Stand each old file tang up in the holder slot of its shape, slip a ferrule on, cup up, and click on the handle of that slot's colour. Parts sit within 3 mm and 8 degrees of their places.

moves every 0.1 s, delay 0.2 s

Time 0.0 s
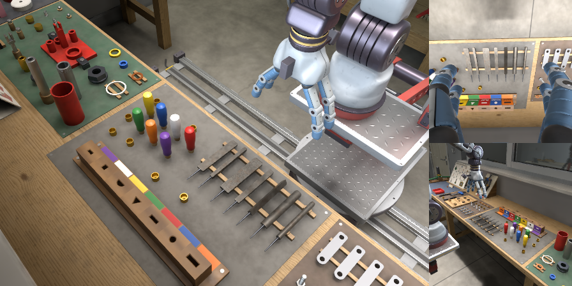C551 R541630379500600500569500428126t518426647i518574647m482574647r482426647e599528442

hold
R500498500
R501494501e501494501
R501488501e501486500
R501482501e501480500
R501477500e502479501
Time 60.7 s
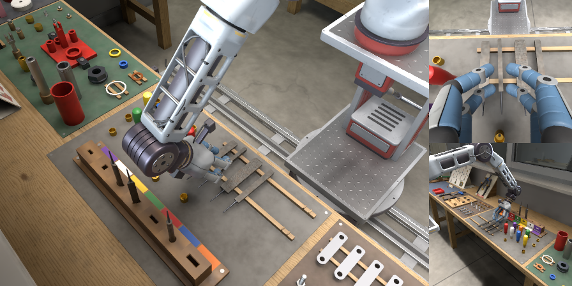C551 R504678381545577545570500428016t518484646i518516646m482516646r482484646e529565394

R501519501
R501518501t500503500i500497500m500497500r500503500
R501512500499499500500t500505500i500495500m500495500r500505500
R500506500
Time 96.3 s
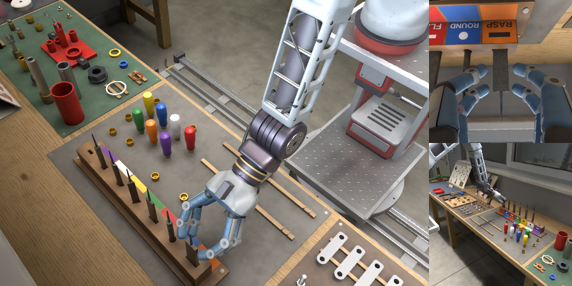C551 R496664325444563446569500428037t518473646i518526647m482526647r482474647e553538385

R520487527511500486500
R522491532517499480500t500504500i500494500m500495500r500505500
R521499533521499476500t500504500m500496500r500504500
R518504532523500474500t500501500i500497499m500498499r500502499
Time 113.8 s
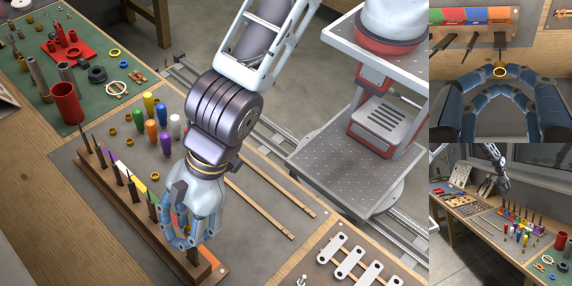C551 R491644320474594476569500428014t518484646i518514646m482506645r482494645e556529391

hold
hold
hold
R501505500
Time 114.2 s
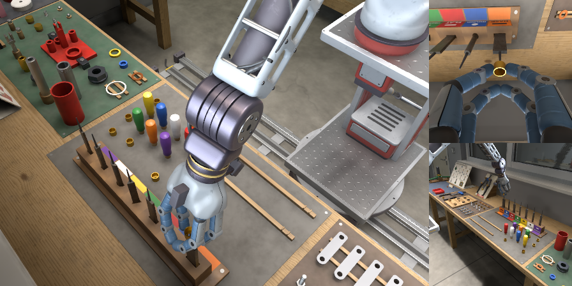C551 R491646320474594476569500428014t518484646i518514646m482506645r482494645e555530391

R501511500
R500518501
R500521501t500504499i500493498m500495498r500505498
R500517500t500501499i500498499m500498499r500502499
R501510500t500499500i500501500m500501500r500499500
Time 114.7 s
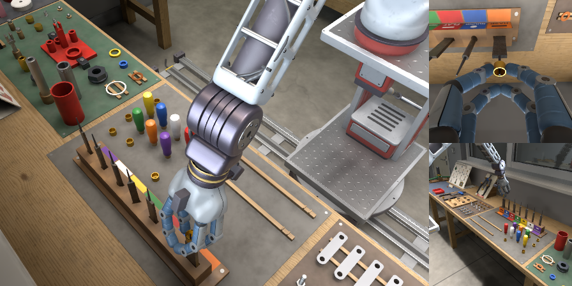C551 R491650320474594476569501428014t518484646i518514646m482506645r482494645e554532389

R500503500
Rt500499500i500501500m500501500r500499500
Rt500499500i500501500m500501500r500499500
Rt500497500i500503500m500503500r500497500
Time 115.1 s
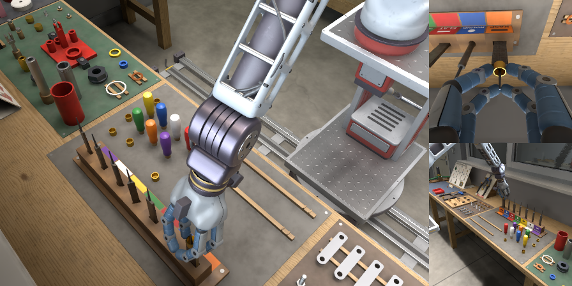C551 R491655320474594476569500428017t518483646i518516647m482507646r482493646e553535388

Rt500494500i500506500m500509500r500491500
Rt500494500m500513501r500487501
Rt500497500m500511501r500489501
hold
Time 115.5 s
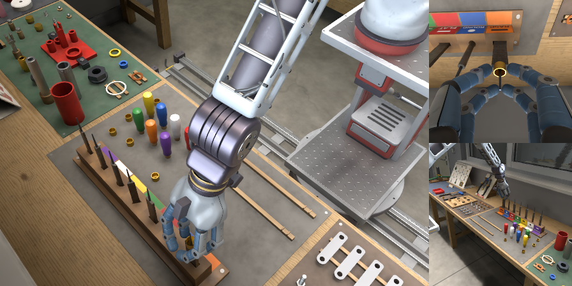C551 R491655320474594476569500428023t518479646i518519647m482511646r482489646e553535388

Rt500501500m500503500r500497500
hold
R500496500t500501500m500501500
R500491500
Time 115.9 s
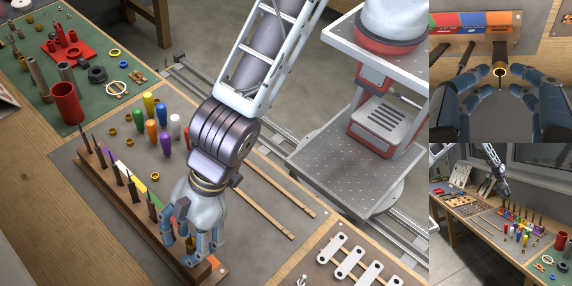C551 R491655320474594476569500428029t518476647i518522647m482521647r482478647e553535388

R501482505
R503475511i500499500m500499500
R504480525t500502499i500496499m500497499r500503499
R504492540t500500501i500499500m500500501r500500501
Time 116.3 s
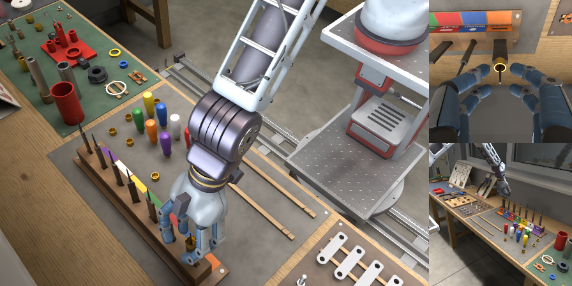C551 R491651321474594476569500428029t518477646i518522647m482522646r482478646e554532390

R501505550t500501500m500501500r500500501
R498515553m500501500r500499500
R491522552i500501500
R485525550
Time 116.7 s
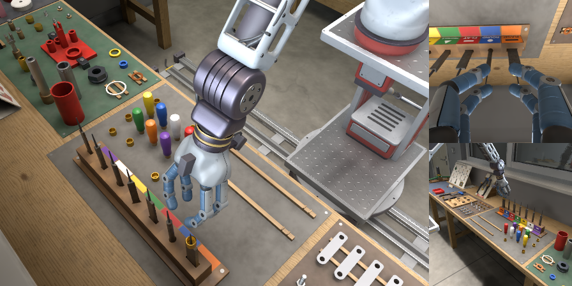C551 R492648339474593476569500428026t518478647i518521647m482522647r482478647e554522401

R479528546
R475530543
R471532539
R467533535
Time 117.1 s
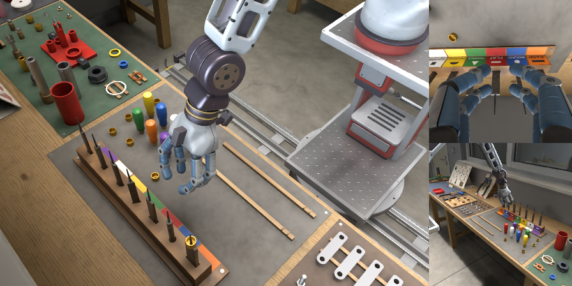C551 R486658358474594476569500428026t518479646i518521647m482522646r482478646e547524407

R466534529
R468535523
R475530516
R484521509
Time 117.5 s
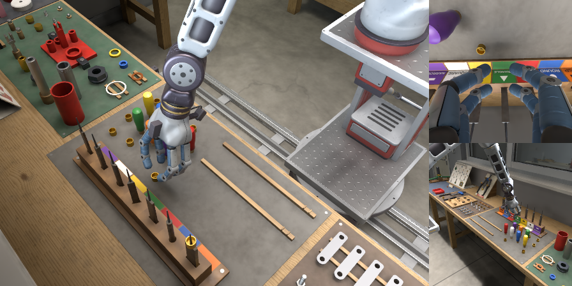C551 R472672373475594476569500428026t518479646i518521647m482522646r482478646e533535413

R492511504
hold
R500501500
hold
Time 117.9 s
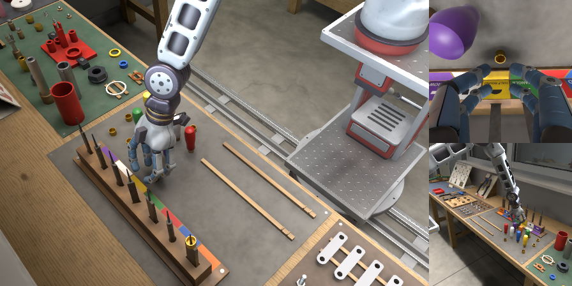C551 R464682377475594476570500428026t518479646i518521647m482522646r482478646e526544415

hold
R500502499
R500506499
R501512499500501499500
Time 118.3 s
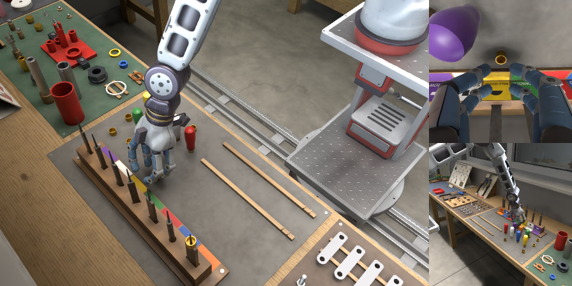C551 R464682377474594476570500428026t518479646i518521647m482522646r482478646e526545415

R501516499i500499500
R500515499t500504500i500496500m500496500r500503500
R500510500i500495500r500504500
R500505500t500504500i500495500m500496500r500504500
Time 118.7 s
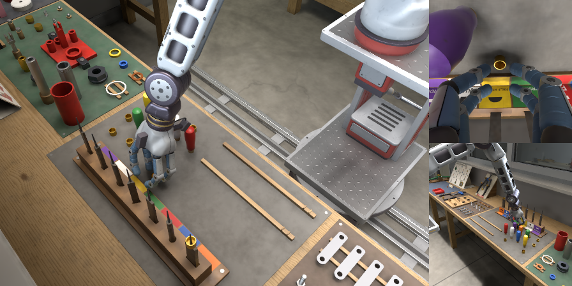C551 R465686377475594476569500428026t518479646i518521647m482522646r482478646e525548414

Rt500504500i500495500m500496500r500504500
Rt500504500i500495500m500496500r500504500
Rt500502500i500495500m500496500r500504500
Rt500499500i500500499m500496500r500504500
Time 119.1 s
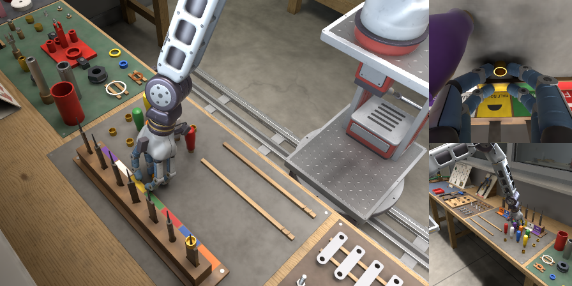C551 R465689377475594476569500428017t518484646i518517647m482517646r482482646e524550413

Ri500500499m500496500r500504500
Rm500496500r500504500
Rm500495500r500504500
Rm500495500r500504500
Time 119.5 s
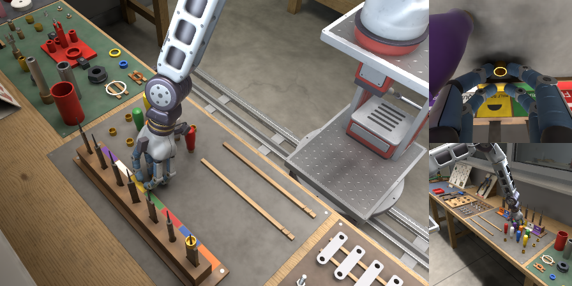C551 R465689377475594476569500428017t518484647i518517647m482512646r482487646e524550413

Rm500495500r500504500
Rm500496500r500504500
Rt500501500m500499500r500501500
Rt500506498i500492497m500492496r500508496
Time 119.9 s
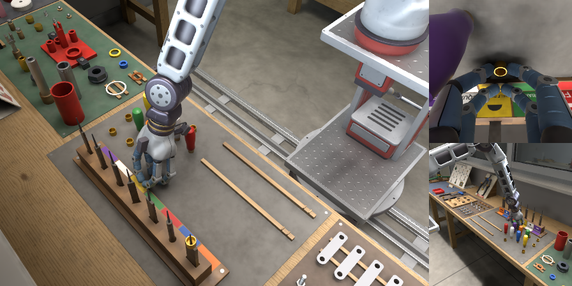C551 R465689377475594476569500427017t518484646i518517646m482507647r482492646e524550413

Rt500511496i500484494m500485492r500515492
Rt500513494i500481492m500481489r500518490
Rt500510496i500486495m500486493r500514493
R500500500t500505498i500493498m500493497r500506497
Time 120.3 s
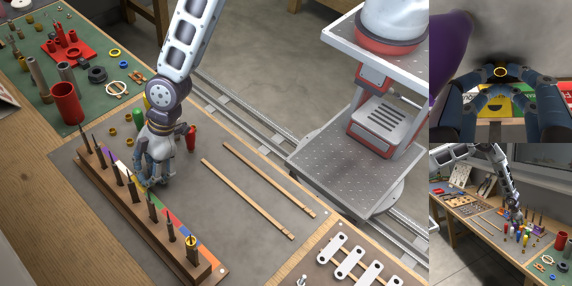C551 R465689377475594476569500428013t518485646i518515646m482505646r482494646e524550413

hold
hold
hold
R500494499
R501485498
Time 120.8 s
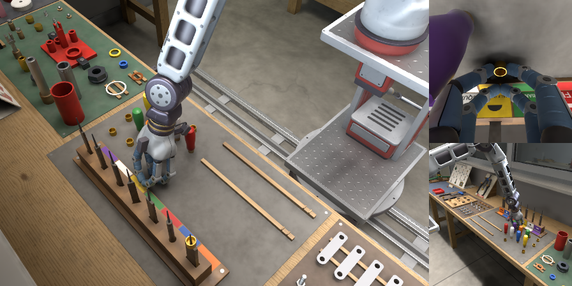C551 R465689377475594476569500427014t518485646i518515646m482505646r482493646e524550413

R503469494
R506455489
R510447480
R514447472
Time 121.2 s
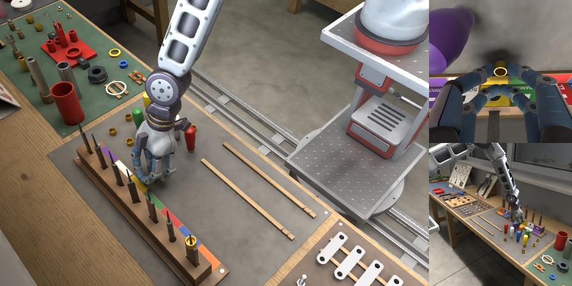C551 R465682376475594476569500427014t518485646i518515646m482505646r482493646e526545413

R517450464
R519454459
R520459453
R519464450
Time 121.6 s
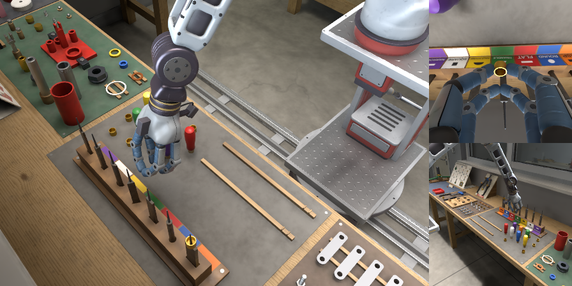C551 R471660365475594476569500428014t518485646i518515646m482505646r482493646e539530411

R514473447500499500500
R509481449
R503491460499500500500
R499498475
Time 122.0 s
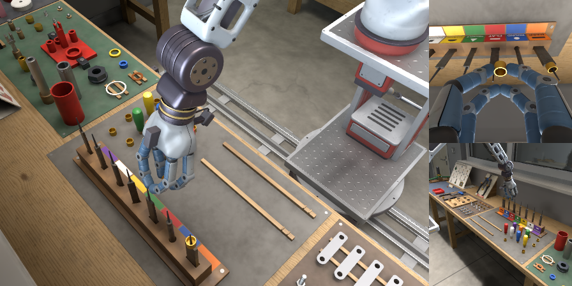C551 R479643341475594476569501428014t518485646i518515646m482505646r482493646e550525401

R498501488
hold
hold
hold
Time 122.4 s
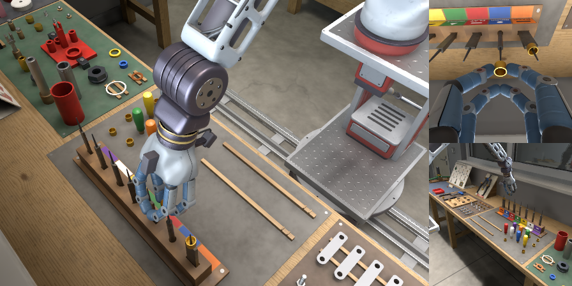C551 R480642331475594476569500428014t518485646i518515646m482505646r482493646e550528398

R500502500
R500504500
R499506500
R499507501
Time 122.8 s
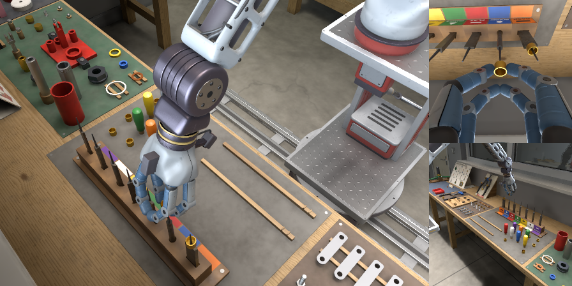C551 R480643331475594476569500428014t518485646i518515646m482505646r482493646e550528398

R500507501
R501506500
hold
R500501500
